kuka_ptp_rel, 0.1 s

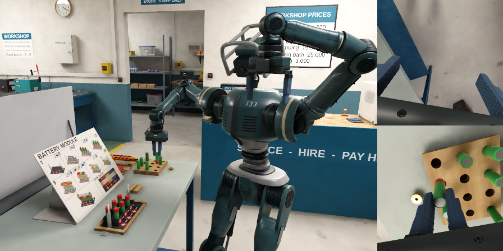R joints 62 116 -86 131 -95 67 -17, 213 -456 107, 0 0 -100, 56 -83 0, 17. L joints -8 138 44 99 -36 104 -141, 329 255 494, 0 0 -100, 0 100 0, 110. Torso joints 456. Base. Camera 1078 711 610, -67 -71 -23, -73 68 1

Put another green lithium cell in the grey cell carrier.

R: PTP_REL {A1 0.35, A2 -3.82, A3 3.26, A4 -0.25, A5 0.79, A6 3.38, A7 3.48}
R: GRIP(0.0)
